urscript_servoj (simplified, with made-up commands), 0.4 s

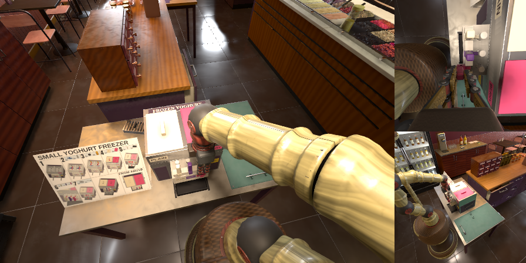R joints -21 -32 29 125 0 58 -70, 298 103 285, 0 0 -100, 100 1 0, 16. Torso joints 128. Base. Camera 43 177 884, 57 -12 -81, -21 -98 0
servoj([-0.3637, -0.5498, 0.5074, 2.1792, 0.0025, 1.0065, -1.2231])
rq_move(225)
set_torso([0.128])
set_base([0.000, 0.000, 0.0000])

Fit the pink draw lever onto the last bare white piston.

servoj([-0.3581, -0.5392, 0.5092, 2.1700, 0.0004, 1.0021, -1.2271])
rq_move(255)
set_base([0.000, 0.000, -0.0001])
